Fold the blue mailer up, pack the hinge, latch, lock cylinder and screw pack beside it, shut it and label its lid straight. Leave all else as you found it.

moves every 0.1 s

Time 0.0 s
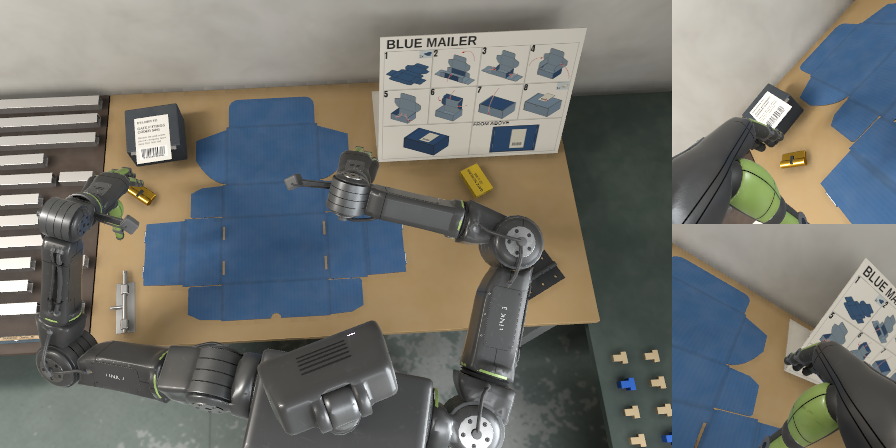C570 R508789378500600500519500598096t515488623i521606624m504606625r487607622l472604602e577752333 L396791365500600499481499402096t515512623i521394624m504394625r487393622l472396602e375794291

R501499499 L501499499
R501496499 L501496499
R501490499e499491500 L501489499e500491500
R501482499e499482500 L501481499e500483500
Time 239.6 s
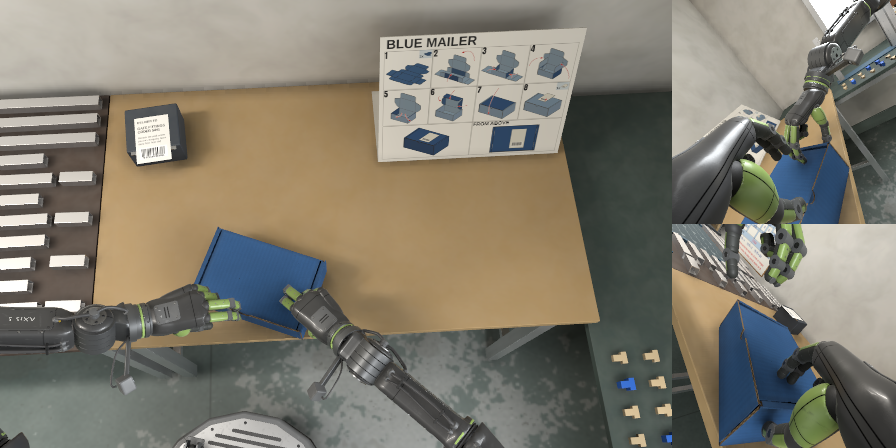C570 R483803314473591530437460566053t515513624i524580625m506581625r490541566l478539559e567758234 L447783306548587514417550475051t515487625i523420625m507420625r490460566l478461559e331733288

R500508503497499498500
R501508506496497498500
R503509510496495499500
R504509514497494499500
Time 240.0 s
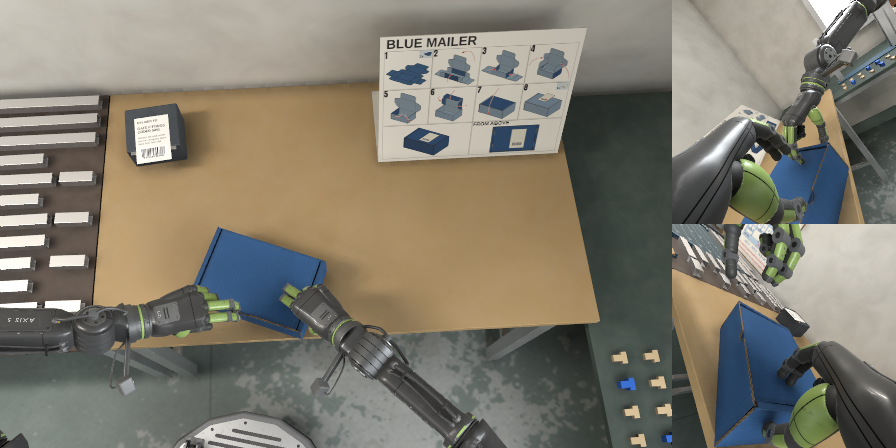C570 R483803316471592528434460563051t515513624i524580625m507577625r490541566l478539559e567757236 L447783306548587515417550475051t515487625i523420625m507420625r490460566l478461559e331733288

R506510518497494498500
R507509520497493498500m499500502
R506509520497492498500m499501502e493506517
R505510519497493498500m498502502
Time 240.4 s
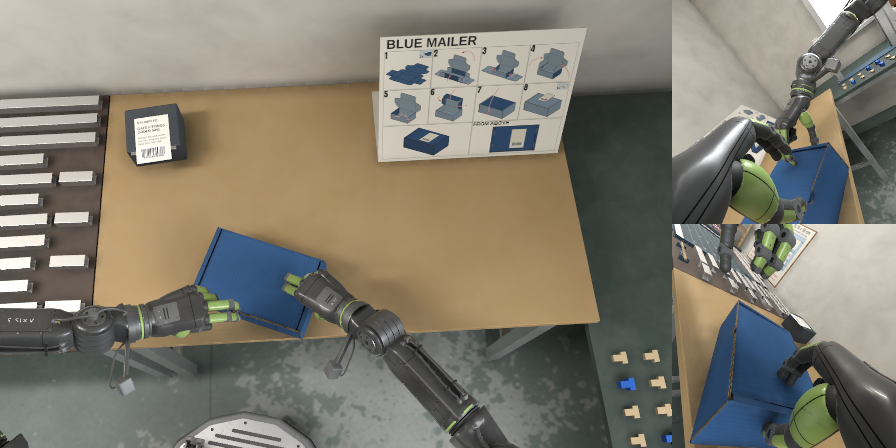C570 R485803322469592525427460555051t515513624i524580625m508578625r490541566l478539559e565758241 L447783306548587515417550475051t515487625i523420625m507420625r490460566l478461559e331733288

R505509518497494499500
R504509515498495499500t500501500m498501502
R502509511498497499500m497501502
R501508508t500502500
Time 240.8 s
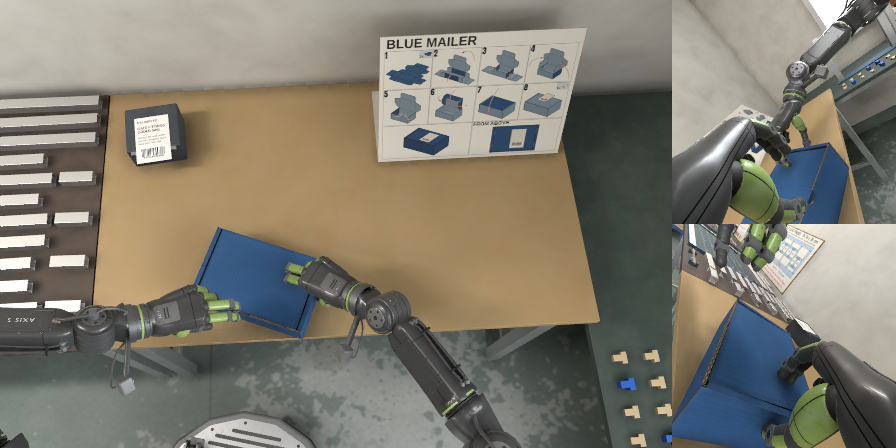C570 R486803327467592522423460549054t515512624i524580625m507581625r490541566l478539559e562762245 L447783306548587515417550475051t515487625i523420625m507420625r490460566l478461559e331733288

R501508505498500498500
R501508504498500498500t499503500
Rm498498502
Rt499504500
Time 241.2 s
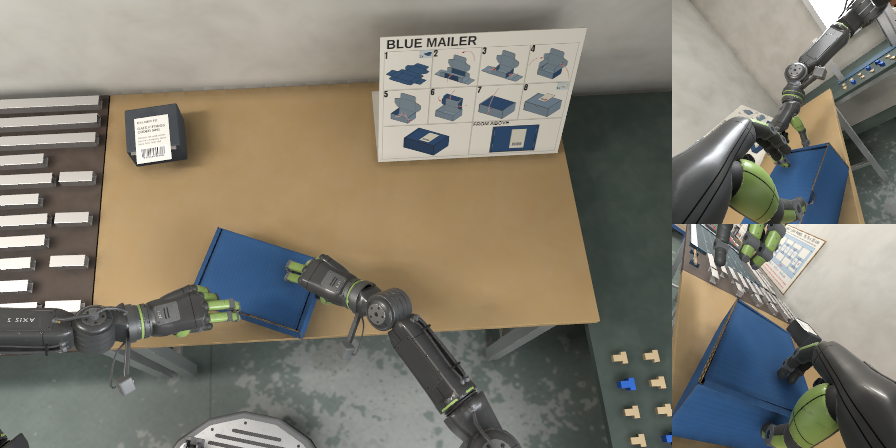C570 R486803328467592522422460549055t515512624i524580625m506582625r490541566l478539559e562762246 L447783306548587515417550475051t515487625i523420625m507420625r490460566l478461559e331733288

R502505503500501501500
R505500503503501506500t499504500m498497502
R508497507505501509500t499504500
R509496513505500510500
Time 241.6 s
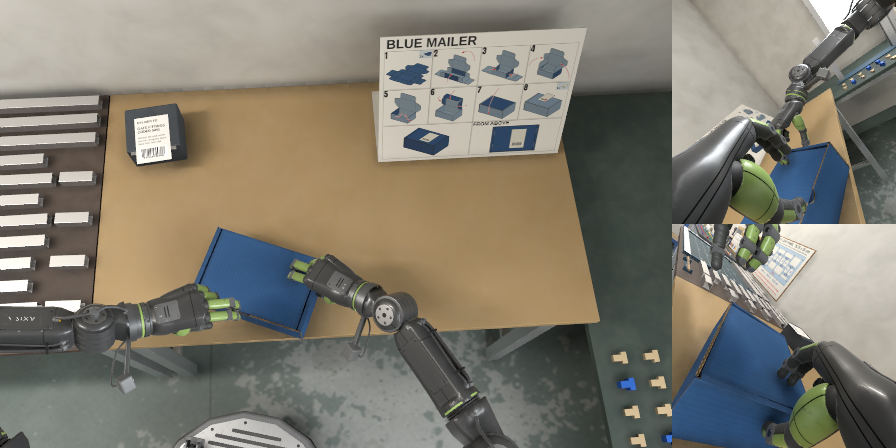C570 R488803330460588526426452547051t515514625i524580625m504580627r490541566l478539559e563766243 L447783307548587514417550475051t515487625i523420625m507420625r490460566l478461559e331733288

R505497516504500508500m501500499
R498499517503499504500m502501498
R493498517502498502500
R489499516m501501499e490502518
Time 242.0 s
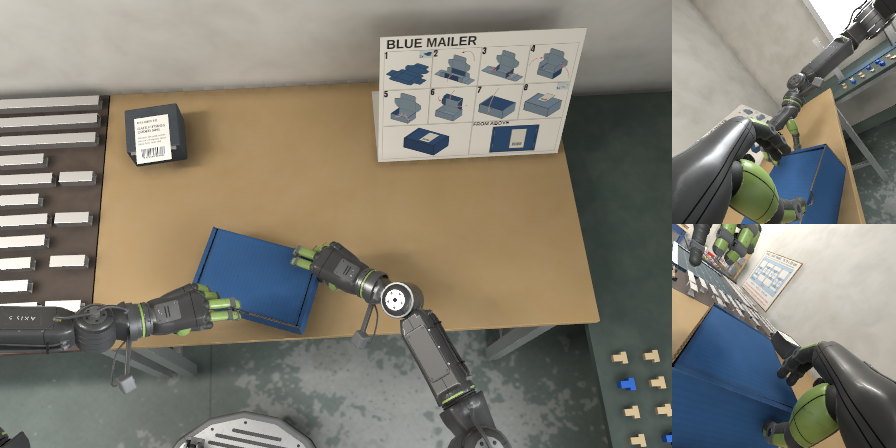C570 R488803336453583529429445544051t515514625i524580625m506580626r490541566l478539559e560772247 L448783306548587514417550475051t515487625i523420625m507420625r490460566l478461559e331733288

R488499515501499500500e491499516
R488498514501498500500
R488498514500498500500
R488499515500498500500
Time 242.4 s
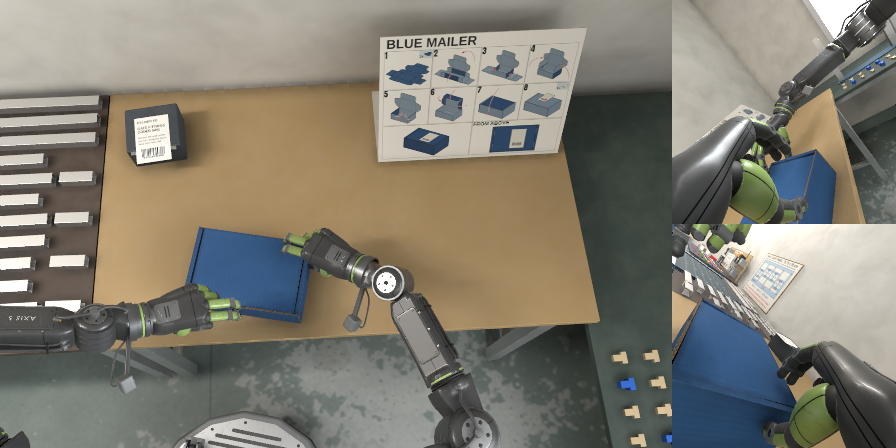C570 R483803344451583528428444542052t514513625i524580625m506580625r490541566l478539559e555772255 L448783306548587514417550475051t515487625i523420625m507420625r490460566l478461559e331733288

R491499511
R495498505
Rt501502499 L500499499
hold
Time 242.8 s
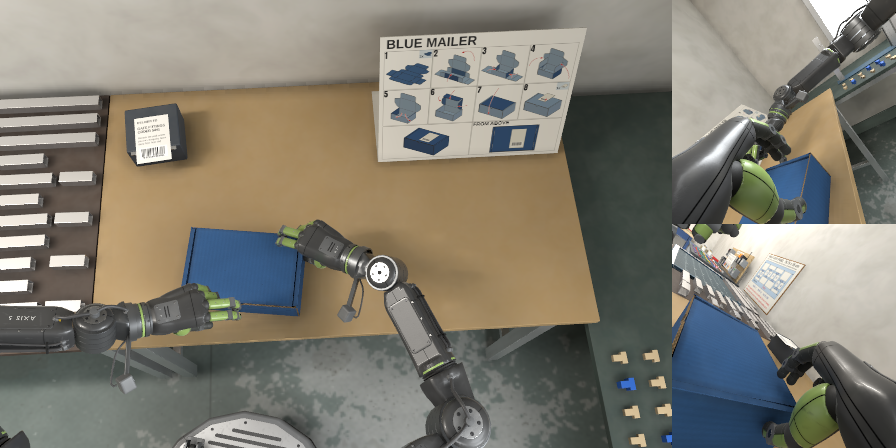C570 R481802347451583527428444541052t514513624i524580625m506580625r490541566l478539559e552773258 L448783306548587514417550475051t515487625i523420625m507420625r490460566l478461559e331733288

hold
R507487497500499499500t501501500i500488500m500488500 L491499513502494498500t500488500i500512500m500512500
R513475496499499498500 L483499527504488495500
R511471497498498495500t500499501i500488500m500488500 L477503536506484493500t500496500i500504500m500504500
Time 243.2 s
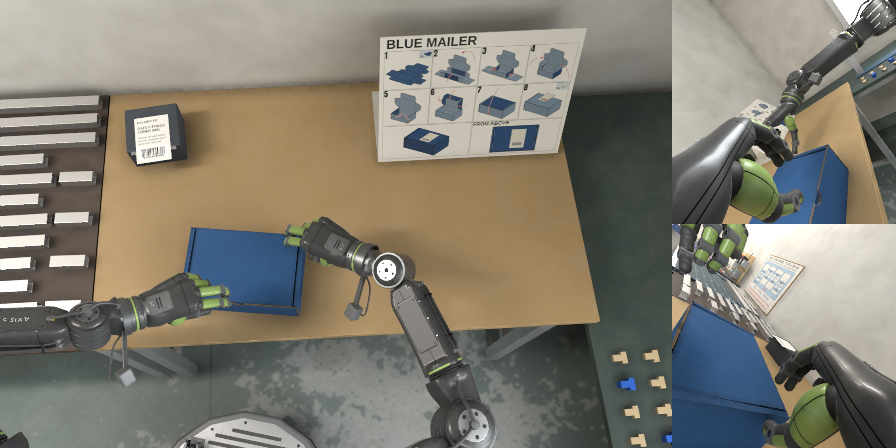C570 R484796346453584526426446540041t515514624i524570625m506570625r490541566l478539559e554770257 L443783315550583524423555468031t515477625i523431625m507430625r490460566l478461559e328738286

R505476498496495492500i500488500m500488500 L475508541507481493500t501492498i500503499m499503499r500500499l501500499
R498483501494493487500t500503500i500500499m500499500e490470519 L473512545507479492500t500497500i500502500m500503500r500500501l501500500e487540490
R494489504493492485500t500510499i500499499m500499499r500500499l501500499 L473512545507478491500t500492498i500505499m500505499r500500499l500500499
R496493503495495489500t500511500i500496500m500496500r500500501l501500500 L473512545507478491500t501484495i499509498m500509497r500500497l500500498
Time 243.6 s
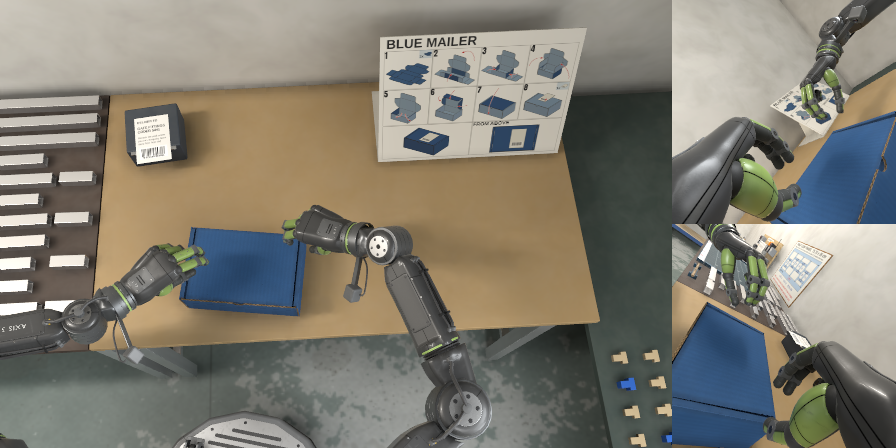C570 R484790347467593514414464536030t515519624i524565625m506564625r490541565l479539559e550758264 L431788336548574547443567452022t515471623i523434624m506433624r490460565l479461559e322756281

Rt500513500i500498501m500495500 L474512545508478492500t500498500i500501500m500501500r500499500l500500501
Rt500512500i500497500m500495500 L475512544508477492500t500494499i500502500m500503500r500500499l500500499e507524504
Rt500504500i500499500m500499500 L477512544508477491500t499510503i501495502m500496502r500500502l500500501
Rt500503499i500495499m500496499r500500499l500500499 L477512545508478491500l500500501
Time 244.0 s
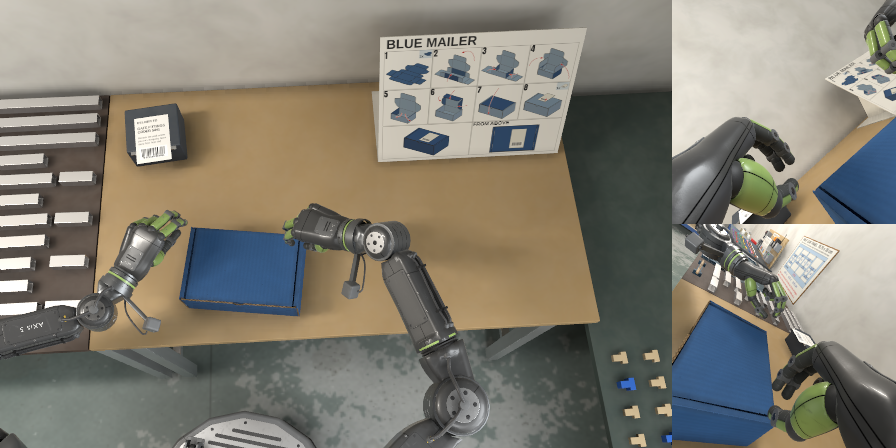C570 R484790347469594513413466536014t515530624i524561625m506559625r490541566l479539559e549756265 L420793357537561570471579446019t515469623i524434625m506435625r490460565l478461559e324767282

Rt500504500i500497500m500499500r500499500l500500501 L476513545508478492500i500497501
Rl500500501 L476512545508478492500e521521515
L477512544507479492500e524519516
Ri500499500m500499500r500500499l500500499 L480512541506482494500e524517515
